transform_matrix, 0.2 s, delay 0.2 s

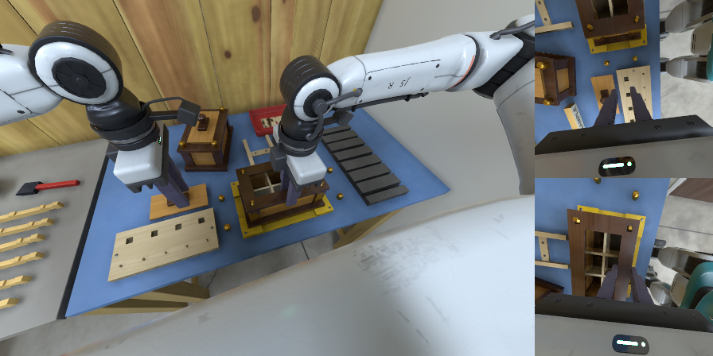R 335 -145 962, 0 0 -100, -100 3 0, 29. L 389 89 999, 0 0 -100, -100 2 0, 30. Base. Head -19 54. Camera 139 -24 1337, 56 -19 -81, -32 -95 0
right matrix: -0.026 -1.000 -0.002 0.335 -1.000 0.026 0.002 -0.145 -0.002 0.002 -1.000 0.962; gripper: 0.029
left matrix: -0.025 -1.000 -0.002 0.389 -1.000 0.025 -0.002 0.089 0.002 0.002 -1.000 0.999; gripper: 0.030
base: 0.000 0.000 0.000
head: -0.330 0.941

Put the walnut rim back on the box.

right matrix: -0.026 -1.000 0.000 0.335 -1.000 0.026 0.003 -0.145 -0.003 0.000 -1.000 0.960; gripper: 0.046
left matrix: -0.022 -1.000 -0.001 0.389 -1.000 0.022 -0.003 0.089 0.003 0.001 -1.000 0.999
